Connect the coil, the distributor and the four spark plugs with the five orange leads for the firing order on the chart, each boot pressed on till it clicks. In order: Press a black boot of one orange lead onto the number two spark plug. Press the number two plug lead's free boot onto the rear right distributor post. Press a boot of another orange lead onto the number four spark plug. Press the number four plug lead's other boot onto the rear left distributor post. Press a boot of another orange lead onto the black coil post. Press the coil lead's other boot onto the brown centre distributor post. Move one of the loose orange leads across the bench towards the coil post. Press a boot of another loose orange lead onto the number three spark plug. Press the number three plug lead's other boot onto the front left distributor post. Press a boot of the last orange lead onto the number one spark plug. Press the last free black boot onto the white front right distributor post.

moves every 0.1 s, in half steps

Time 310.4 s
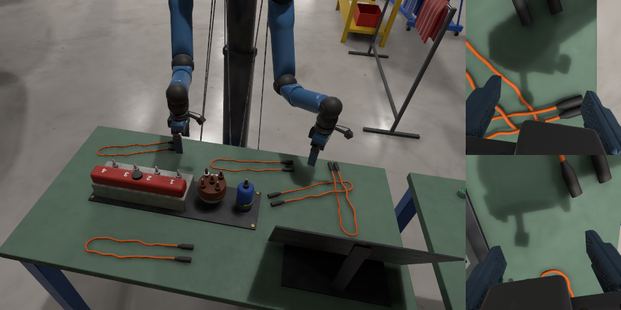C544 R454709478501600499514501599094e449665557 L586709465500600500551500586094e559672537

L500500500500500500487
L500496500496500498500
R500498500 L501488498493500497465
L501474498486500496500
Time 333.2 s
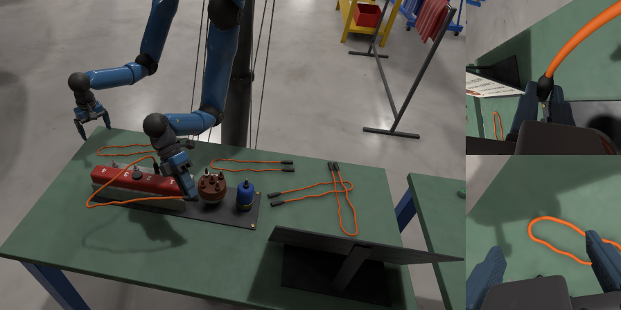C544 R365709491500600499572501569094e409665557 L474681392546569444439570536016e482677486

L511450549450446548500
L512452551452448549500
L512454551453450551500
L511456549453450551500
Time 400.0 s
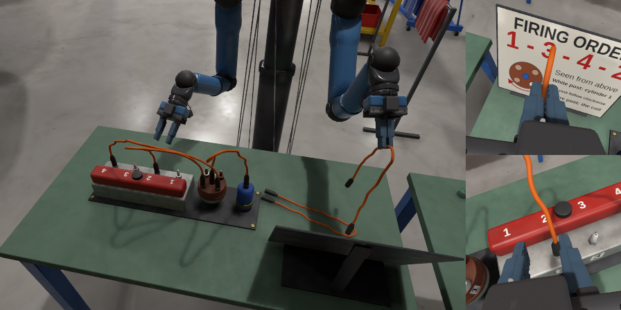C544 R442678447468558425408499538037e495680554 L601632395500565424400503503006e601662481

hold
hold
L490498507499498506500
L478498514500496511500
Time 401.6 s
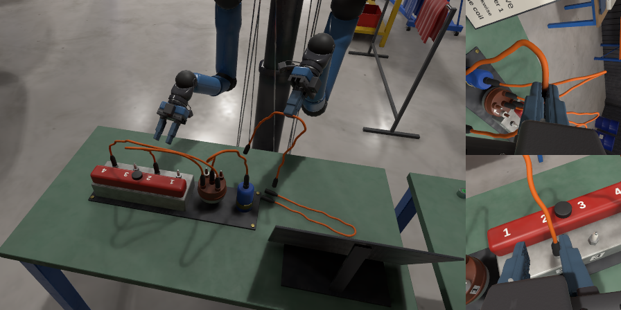C544 R442678447468558425408499538037e495680554 L539631427457557430448421467006e582670498

L398498557526492544500
L402498564527492543500
L406498568529492543500
L411498572530492542500
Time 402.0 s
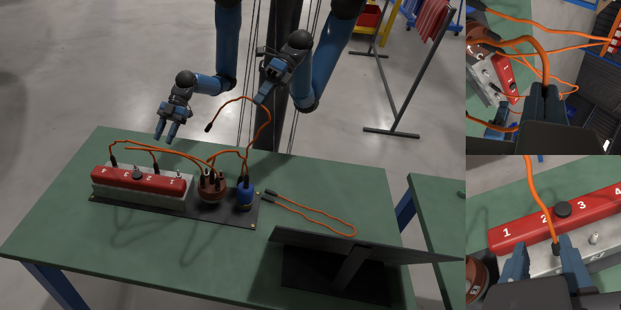C544 R442678447468558425408499538037e495680554 L517631442443554438478418447006e575670504

L417498579532492541500
L421500585535492540500
L434504584537494534500
L448512578536494527500
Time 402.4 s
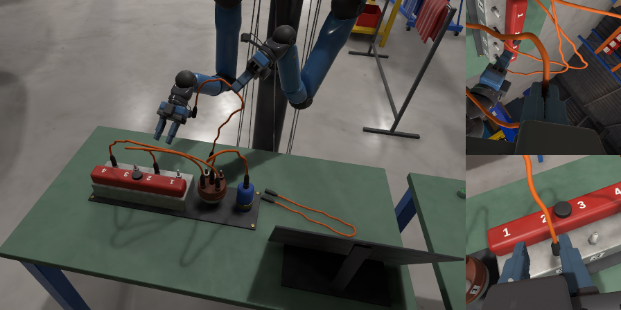C544 R442678447468557425408499538037e495680554 L501632460432552449503432427006e571671512

L470530563532494516500
L491546544529496504500
L518560519521496492500
L537572495514496482500
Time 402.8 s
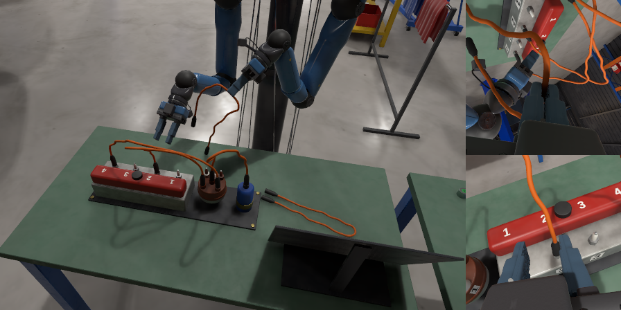C544 R442678447468557425408499538037e495680554 L501643467434561456507447415006e575674517

L552574473509494475500
L560574459506494472500
L562572453505494474500
L564572454505496474500
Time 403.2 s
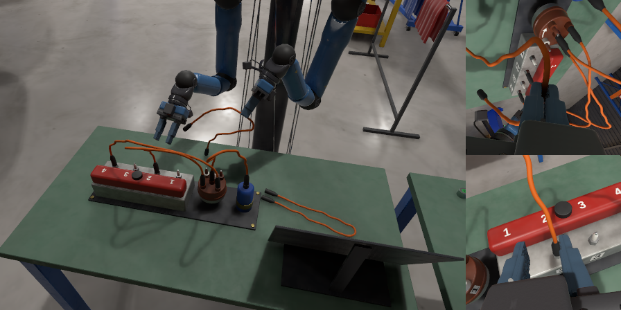C544 R442678447468558425408499538037e495680554 L514660458449575458500451413006e582676518

L565574461508496473500
L566578470510496474500
L565582481511496474500
L566584490514498478500
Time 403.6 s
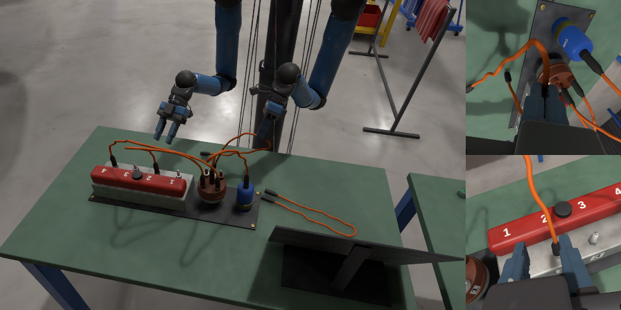C544 R442678447468558425408499538037e495680554 L528678453466587464493459409006e588678520

L565586496516498479500
L564586500517498477500
L562584503519500478500
L562584508520500480500
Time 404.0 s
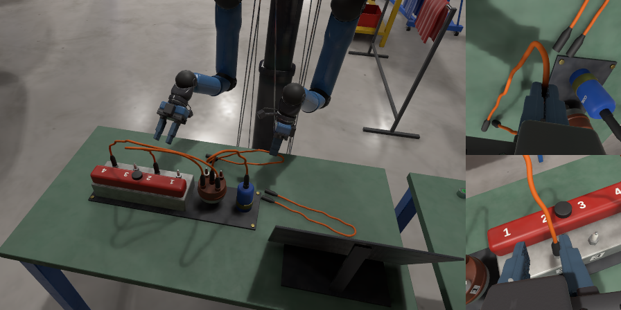C544 R442678447468557425408499538037e495680554 L543698453481595477488474404006e594679524

L561584510519500482500
L562584514519500482500
L559582515521500483500
L557578514519500487500
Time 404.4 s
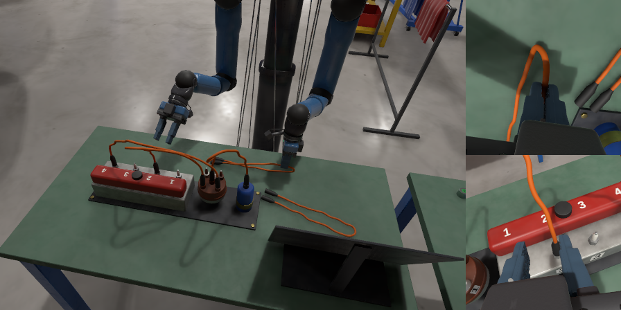C544 R442678447468557425408499538037e495680554 L556716456494599492486491401006e597679528

L550570511516500489500
L542558508511500490500
L532546506508500492500
L522534501
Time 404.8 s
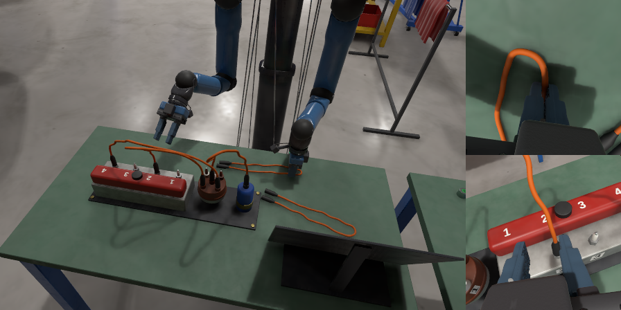C544 R442678447468558425408499538037e495680554 L564729458500600500485500401006e599680529

L513520499
L506510501500500500520
L503504499
hold
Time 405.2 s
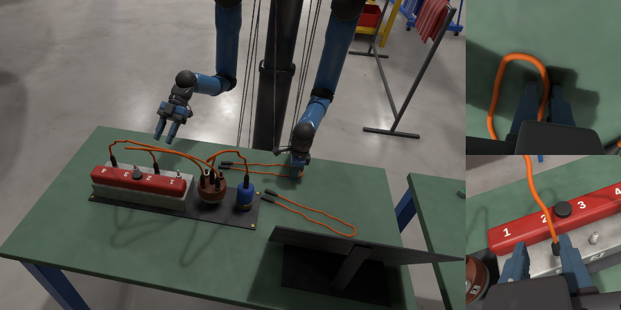C544 R442678447468557425408499538037e495680554 L566731457500600500485500401023e599680530

hold
L500496500
L500482500496500500500
L498466499492500503500
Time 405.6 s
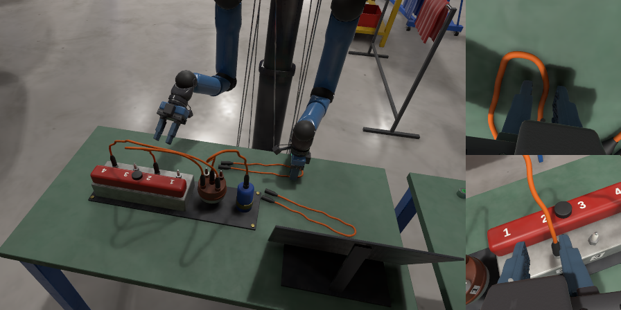C544 R442678447468558425408499538037e495680554 L566728457499600498485498401026e599680530

L497444497486500507500
L497428497483500508500
L499436497487500505500
L499456497491500505500
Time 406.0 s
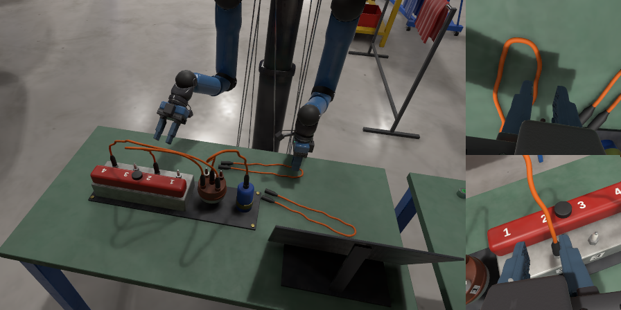C544 R442678447468557425408499538037e495680554 L565715456494599487486487402026e601680533

L500480500
L500494500
hold
hold
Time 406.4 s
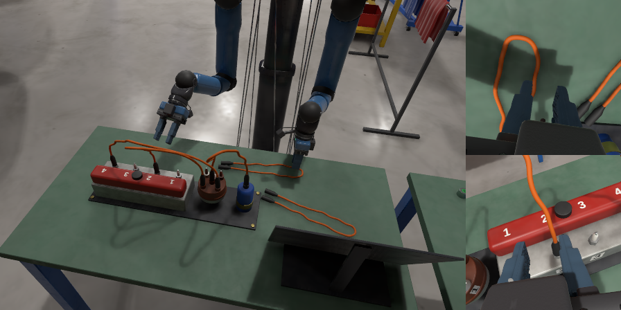C544 R442678447468558425408499538037e495680554 L565713456494599487486486402026e601680533

R500498511 L500500500
R500498520
R499500526
R499500528
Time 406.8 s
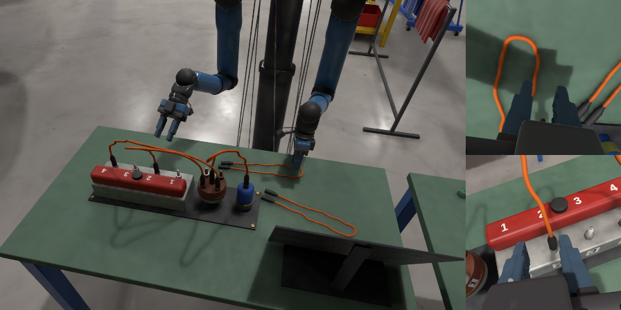C544 R442678452468557425408499538037e497680557 L565713456494599487486486402026e601680533

R499500526
R499498522
R499498513
hold
